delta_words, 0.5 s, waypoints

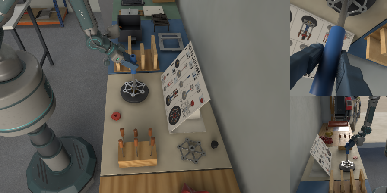R -54 721 862, 69 70 18, -26 0 97, 29. Base. Camera 944, 0 75 66, 100 -1 0

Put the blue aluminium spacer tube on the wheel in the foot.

R left 1 down 77 near 2 tipaway 0 close 29 B500500500
